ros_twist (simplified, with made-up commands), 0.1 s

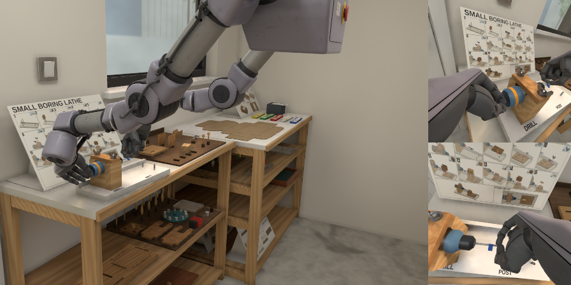R 593 -216 83, -26 45 -86, 84 -33 -43, 0, tips 14 41 109, 21 51 110, 5 45 63, -12 43 56, -28 40 51. L 604 -15 88, -18 -68 -71, -97 26 0, 0, tips 14 -41 124, 21 -51 125, 5 -50 125, -11 -51 122, -29 -52 109. Base. Camera -195 869 493, 39 -89 -25, -91 -41 4

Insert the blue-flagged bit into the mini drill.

right_twist: {linear: {x: 0.005, y: 0.021, z: -0.001}, angular: {x: 0.00, y: 0.00, z: 0.00}}
right_gripper: {position: 0.000}
right_thumb: {thumb_x: 0.000, thumb_y: 0.000, thumb_z: 0.000}
right_index: {index_x: 0.000, index_y: 0.000, index_z: 0.000}
right_middle: {middle_x: 0.000, middle_y: 0.000, middle_z: 0.000}
right_ring: {ring_x: 0.000, ring_y: 0.000, ring_z: 0.000}
right_little: {little_x: 0.000, little_y: 0.000, little_z: 0.000}
left_twist: {linear: {x: 0.000, y: 0.000, z: 0.000}, angular: {x: 0.00, y: 0.00, z: 0.00}}
left_gripper: {position: 0.000}
left_thumb: {thumb_x: 0.000, thumb_y: 0.000, thumb_z: 0.000}
left_index: {index_x: 0.000, index_y: 0.000, index_z: 0.000}
left_middle: {middle_x: 0.000, middle_y: 0.000, middle_z: 0.000}
left_ring: {ring_x: 0.000, ring_y: 0.000, ring_z: 0.000}
left_little: {little_x: 0.000, little_y: 0.000, little_z: 0.000}
cmd_vel: {linear: {x: 0.000, y: 0.000}, angular: {z: 0.00}}
